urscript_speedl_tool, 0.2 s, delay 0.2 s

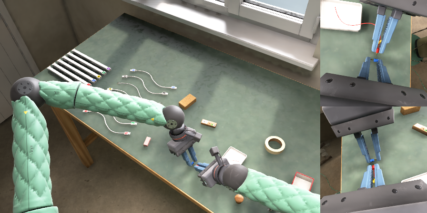R 39 1043 599, -53 62 58, 74 1 67, 7. L 13 1049 632, 28 91 -32, -75 0 -66, 19. Camera 1071, -8 75 66, 99 10 0

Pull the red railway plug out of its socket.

speedl(in_tool([-0.007, -0.003, 0.014, -0.01, -0.15, -0.01]), a=5) # right
rq_move(206) # right
speedl(in_tool([-0.001, 0.001, -0.001, 0.00, 0.00, 0.00]), a=5) # left
rq_move(255) # left
